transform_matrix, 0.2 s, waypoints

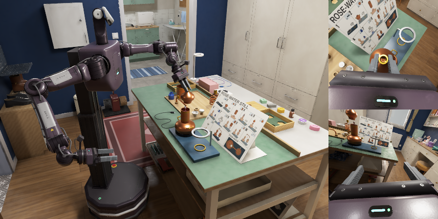R 226 -541 963, 90 40 -18, 44 -84 32, 110. L 574 -38 1095, 49 -29 -82, -52 -86 0, 24. Base. Camera 576 -1394 1634, -10 89 -45, 99 10 -3
right matrix: 0.021 0.439 0.898 0.226 0.365 -0.840 0.402 -0.541 0.931 0.319 -0.177 0.963; gripper: 0.110
left matrix: 0.703 -0.515 0.491 0.574 -0.423 -0.857 -0.294 -0.038 0.572 -0.001 -0.820 1.095; gripper: 0.024
base: 0.000 0.000 0.000

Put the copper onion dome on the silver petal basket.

right matrix: 0.019 0.439 0.898 0.226 0.366 -0.839 0.402 -0.542 0.930 0.321 -0.177 0.963
left matrix: 0.687 -0.543 0.483 0.562 -0.444 -0.840 -0.312 -0.071 0.575 0.000 -0.818 1.086; gripper: 0.012
